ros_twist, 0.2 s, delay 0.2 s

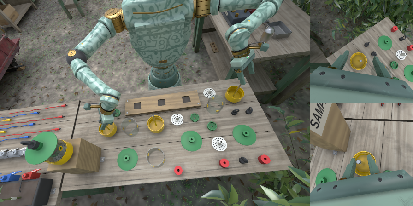R 600 -369 922, 20 -54 -82, -94 -35 0, 34. L 484 383 1005, 44 37 -82, 64 -77 0, 72. Base. Camera 905 -29 1581, -51 -7 -86, 8 99 -12

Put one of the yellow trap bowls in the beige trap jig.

right_twist: {linear: {x: -0.002, y: 0.000, z: 0.001}, angular: {x: 0.00, y: 0.00, z: 0.00}}
right_gripper: {position: 0.001}
left_twist: {linear: {x: 0.000, y: 0.000, z: 0.000}, angular: {x: 0.00, y: 0.00, z: 0.00}}
left_gripper: {position: 0.072}
cmd_vel: {linear: {x: 0.000, y: 0.000}, angular: {z: 0.00}}
